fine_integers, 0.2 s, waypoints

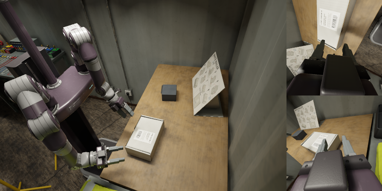R 461 -209 161, 82 53 -20, 51 -84 -15, 50. L 398 21 185, 53 -1 -85, -85 2 -53, 60. Base. Camera 802 -521 928, -34 66 -67, 93 35 -13
46103,-20932,16070,-20907,-4529,-16274,4983,39804,2129,18541,-18837,19346,-5439,6039,0,0,0

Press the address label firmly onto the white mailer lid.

done
